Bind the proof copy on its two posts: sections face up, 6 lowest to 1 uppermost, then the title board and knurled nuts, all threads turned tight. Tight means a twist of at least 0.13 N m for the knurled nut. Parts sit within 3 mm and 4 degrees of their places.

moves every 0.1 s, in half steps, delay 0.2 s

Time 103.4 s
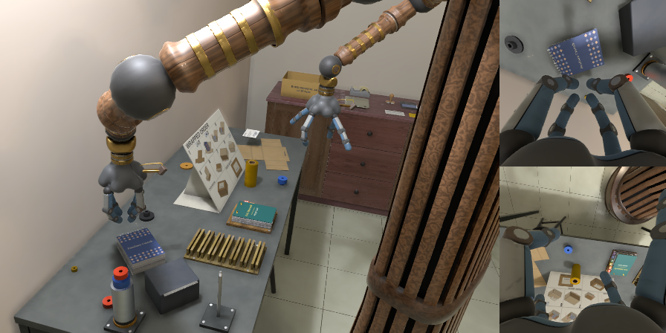C528 R579653617500600500423500436119t500431679i646500658m500569679r354500657e659520640 L417675498497600501585503447028t500523679i523500679m500476679r477500679e460552416

L412498452499540504500e489492522
L426498461499538504500
L445498471499534504500
L467500481499524504500
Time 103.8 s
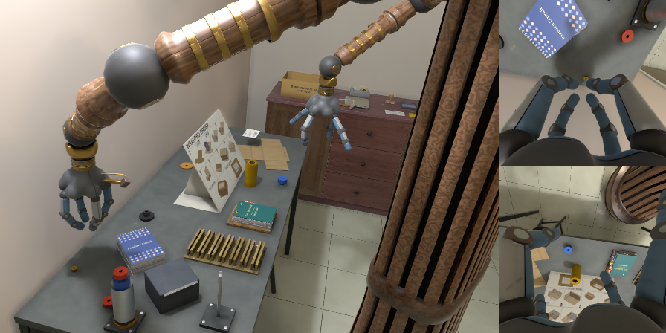C528 R579653617500600500423500436119t500431679i646500658m500569679r354500657e659520640 L396675487496600501565503424028t500523679i523500679m500476679r477500679e457548419

L482500488497516504500
L493498495
L500498498500502500500
hold
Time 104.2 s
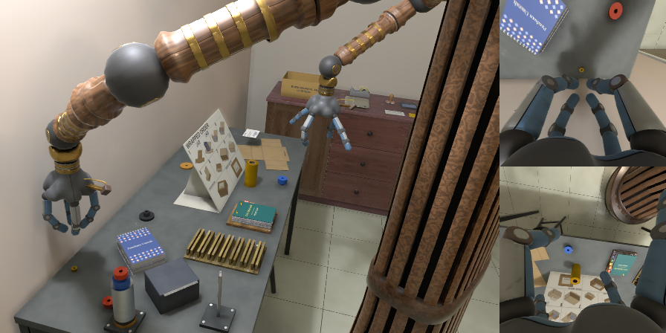C528 R579653617500600500423500436119t500431679i646500658m500569679r354500657e659520640 L389676483495600501551503414028t500523679i523500679m500476679r477500679e457548422

hold
L502496498500500502500
hold
hold
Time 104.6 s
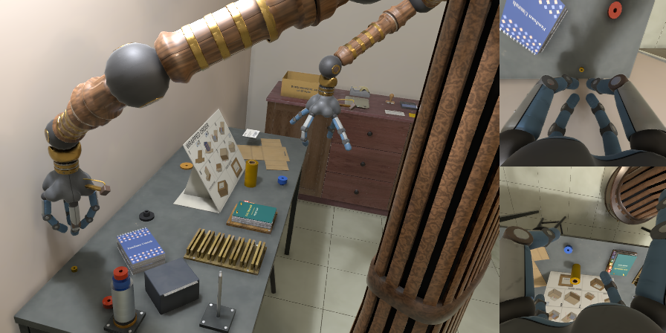C528 R579653617500600500423500436119t500431679i646500658m500569679r354500657e659520640 L388676483496600501551503414028t500523679i523500679m500476679r477500679e457549422

hold
hold
L504498501
L506498501
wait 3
